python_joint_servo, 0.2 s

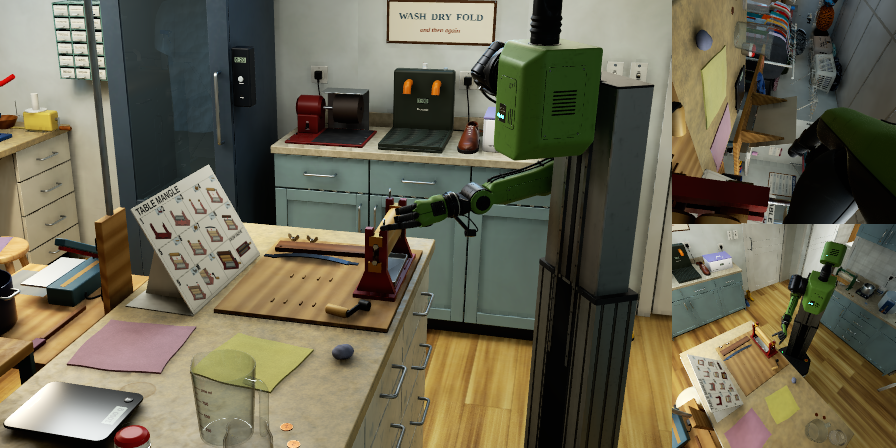R joints -50 2 130 2 -64, 318 -196 205, 77 -53 -36, 62 74 24, 71, tips 15 -12 123, 15 105 124, 6 43 74, -10 40 66. Torso joints 901. Base. Camera 955 1590 889, -25 -91 -34, -96 27 -1
arm.servo_j([-0.866, 0.037, 2.262, 0.035, -1.123])
arm.gripper.move(0.071)
arm.move_thumb(0.015, -0.012, 0.123)
arm.move_index(0.015, 0.105, 0.124)
arm.move_middle(0.006, 0.043, 0.074)
arm.move_ring(-0.010, 0.040, 0.066)
torso.move(0.901)
base.move(0.000, 0.000, 0.000)

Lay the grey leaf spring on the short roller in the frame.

arm.move_index(0.015, 0.106, 0.124)
arm.move_middle(0.006, 0.044, 0.074)
arm.move_ring(-0.010, 0.040, 0.065)
base.move(0.000, 0.000, 0.004)
